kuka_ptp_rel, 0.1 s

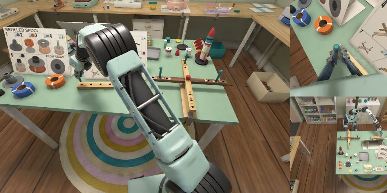R joints -32 49 -9 66 33 39 134, 681 409 99, 33 44 -83, 79 -61 0, 11. Torso joints 262. Base. Camera -2 123 598, 67 -11 -74, -16 -99 0

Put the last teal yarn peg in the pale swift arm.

PTP_REL {A1 0.72, A2 -3.03, A3 0.24, A4 4.40, A5 0.42, A6 -1.28, A7 -1.25}
GRIP(0.0)
